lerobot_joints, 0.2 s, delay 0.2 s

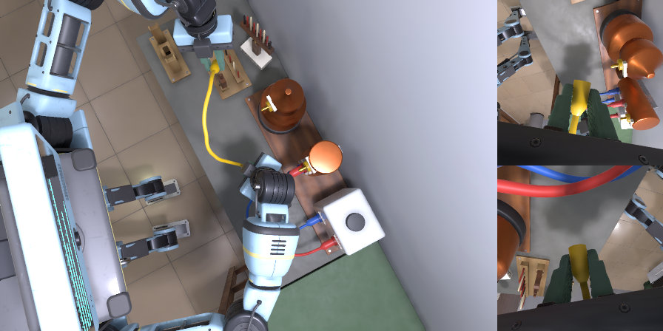R joints 112 10 -86 79 -73 82 117, 480 56 1019, -20 31 -93, -76 -65 -5, 19. L joints 134 58 -82 95 -61 100 120, 466 292 1208, 4 -33 -94, 96 -25 12, 20. Torso joints 449. Camera 469 7 2004, 1 6 -100, 97 -26 0
{"right_j1.pos": 111.7, "right_j2.pos": 10.4, "right_j3.pos": -85.6, "right_j4.pos": 79.2, "right_j5.pos": -73.1, "right_j6.pos": 81.9, "right_j7.pos": 116.8, "right_grip.pos": 18, "left_j1.pos": 134.2, "left_j2.pos": 58.5, "left_j3.pos": -82.5, "left_j4.pos": 95.3, "left_j5.pos": -61.3, "left_j6.pos": 100.3, "left_j7.pos": 119.7, "left_grip.pos": 18, "t1.pos": 448.9}

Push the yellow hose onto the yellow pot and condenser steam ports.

{"right_j1.pos": 115.8, "right_j2.pos": 10.1, "right_j3.pos": -88.0, "right_j4.pos": 83.3, "right_j5.pos": -80.4, "right_j6.pos": 82.6, "right_j7.pos": 109.5, "right_grip.pos": 0, "left_j1.pos": 132.7, "left_j2.pos": 56.5, "left_j3.pos": -83.2, "left_j4.pos": 101.5, "left_j5.pos": -69.3, "left_j6.pos": 98.9, "left_j7.pos": 111.3, "left_grip.pos": 0, "t1.pos": 448.9}
